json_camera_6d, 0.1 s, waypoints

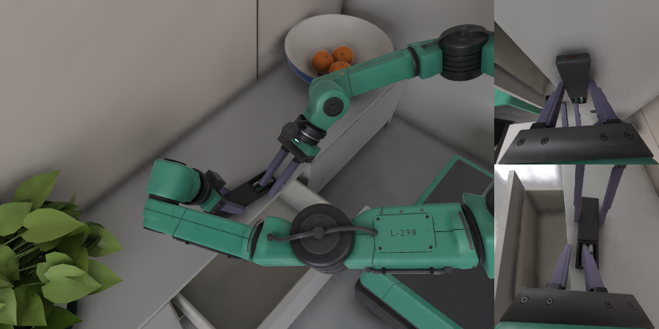R 49 47 925, -51 77 39, -60 -64 48, 22. L -33 80 916, 44 23 87, -60 -64 48, 47. Camera 1069, -2 -59 -81
{"right": {"position": [0.049, 0.047, 0.925], "rotation": [-0.617, -0.009, -0.787, -0.600, -0.642, 0.477], "gripper": 0.022}, "left": {"position": [-0.033, 0.080, 0.916], "rotation": [-0.667, 0.732, 0.141, -0.602, -0.641, 0.477], "gripper": 0.047}}

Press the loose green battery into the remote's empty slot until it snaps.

{"right": {"position": [0.048, 0.049, 0.931], "rotation": [-0.613, -0.008, -0.790, -0.605, -0.638, 0.476], "gripper": 0.022}, "left": {"position": [-0.033, 0.080, 0.916], "rotation": [-0.673, 0.727, 0.136, -0.597, -0.642, 0.481], "gripper": 0.037}}
